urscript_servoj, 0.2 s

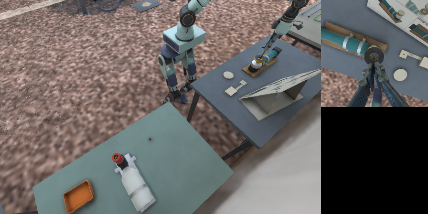R joints -53 40 -30 77 19 69 166, 501 326 1041, -1 -1 -100, 58 -81 0, 4. Torso joints 386. Base. Camera 780 -755 1690, -43 29 -86, 59 81 -2
servoj([-0.9258, 0.6911, -0.5154, 1.3439, 0.3399, 1.2067, 2.9021])
rq_move(248)
set_torso([0.386])
set_base([0.000, 0.000, 0.0000])

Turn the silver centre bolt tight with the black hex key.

servoj([-0.9254, 0.6922, -0.5151, 1.3418, 0.3409, 1.2065, 2.9027])
rq_move(211)
